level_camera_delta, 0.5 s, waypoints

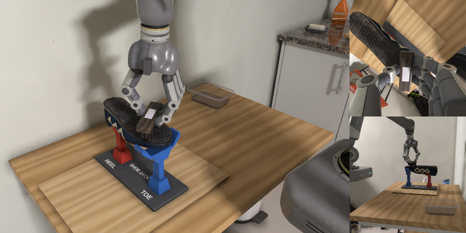R -53 350 652, -6 100 6, 98 7 -18, 28, tips 0 -30 175, 30 22 178, 0 21 177, -30 20 178. Base. Camera 588, 0 49 87, 100 1 0

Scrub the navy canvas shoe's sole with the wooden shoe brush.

R528512474507500506485t500523492i500488495m500485494r500486495 B500500500
